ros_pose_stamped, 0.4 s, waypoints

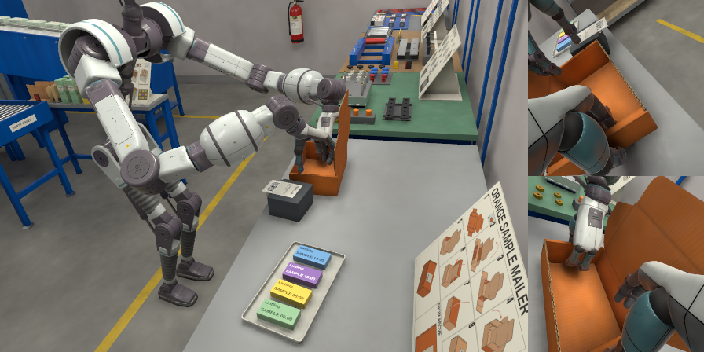R 791 -127 914, 1 -1 -100, 68 73 0, 84, tips 21 6 153, 30 110 155, 6 110 154. L 776 96 830, 0 20 -98, -2 98 20, 9, tips 23 -45 152, 30 -74 154, 6 -75 152. Base. Camera 1089 -1250 1565, -34 79 -51, 93 34 -10
right_pose: {position: {x: 0.7905, y: -0.1269, z: 0.9135}, orientation: {x: 0.364, y: 0.931, z: -0.003, w: 0.008}}
right_gripper: {position: 0.0836}
right_thumb: {thumb_x: 0.0211, thumb_y: 0.0060, thumb_z: 0.1533}
right_index: {index_x: 0.0300, index_y: 0.1101, index_z: 0.1546}
right_middle: {middle_x: 0.0059, middle_y: 0.1100, middle_z: 0.1543}
left_pose: {position: {x: 0.7758, y: 0.0956, z: 0.8297}, orientation: {x: -0.012, y: 0.995, z: 0.099, w: 0.002}}
left_gripper: {position: 0.0086}
left_thumb: {thumb_x: 0.0227, thumb_y: -0.0454, thumb_z: 0.1523}
left_index: {index_x: 0.0300, index_y: -0.0742, index_z: 0.1536}
left_middle: {middle_x: 0.0059, middle_y: -0.0747, middle_z: 0.1515}
base: {forward: 0.0000, left: 0.0000, turn_left: 0.000}

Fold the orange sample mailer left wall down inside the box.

right_pose: {position: {x: 0.7988, y: -0.2261, z: 0.9262}, orientation: {x: 0.379, y: 0.925, z: 0.001, w: 0.003}}
right_gripper: {position: 0.1134}
right_thumb: {thumb_x: 0.0210, thumb_y: -0.0086, thumb_z: 0.1533}
right_index: {index_x: 0.0301, index_y: 0.1248, index_z: 0.1547}
right_middle: {middle_x: 0.0059, middle_y: 0.1248, middle_z: 0.1544}
left_pose: {position: {x: 0.7764, y: 0.0950, z: 0.8302}, orientation: {x: -0.012, y: 0.994, z: 0.105, w: 0.000}}
left_gripper: {position: 0.0290}
left_thumb: {thumb_x: 0.0215, thumb_y: -0.0332, thumb_z: 0.1530}
left_index: {index_x: 0.0301, index_y: -0.0840, index_z: 0.1546}
left_middle: {middle_x: 0.0059, middle_y: -0.0824, middle_z: 0.1535}
base: {forward: 0.0000, left: -0.0001, turn_left: 0.000}
